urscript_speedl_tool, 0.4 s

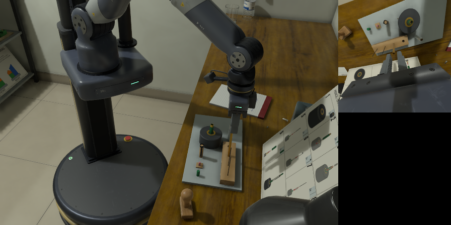R 189 573 676, 2 100 -2, 19 2 98, 18. Base. Camera 716, 1 61 79, 100 -1 0

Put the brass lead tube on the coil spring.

speedl(in_tool([0.000, -0.002, 0.077, 0.02, -0.02, 0.00]), a=5)
rq_move(214)
set_base([0.000, 0.000, 0.000])
